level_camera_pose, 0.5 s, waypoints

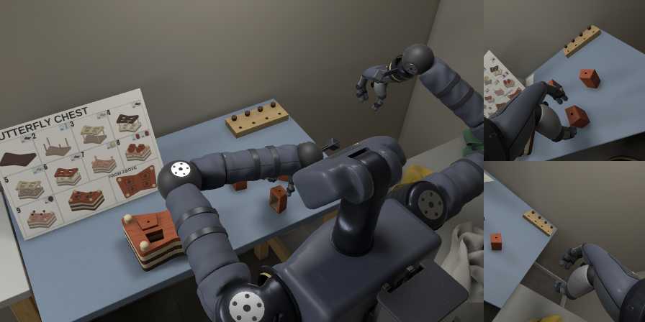R 359 895 1134, 0 100 0, -50 0 87, 32, tips 15 23 124, 23 70 126, 6 71 125, -10 40 66, -22 39 60. L 114 1045 963, 0 100 0, 57 0 -82, 56, tips 15 -11 125, 24 -82 125, 6 -83 125, -10 -40 66, -21 -39 59. Base. Camera 1147, 1 71 71, 100 -1 0
R590724533500600500450500587032t500500500i500500500m500500500r500500500l500500500 L528761491500600500557500418056t500500500i500500500m500500500r500500500l500500500 B500500500

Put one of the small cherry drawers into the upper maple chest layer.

R590724533500600500450500587033i500501500l500500499 L528769491500600500557500418056r500499500l500500501
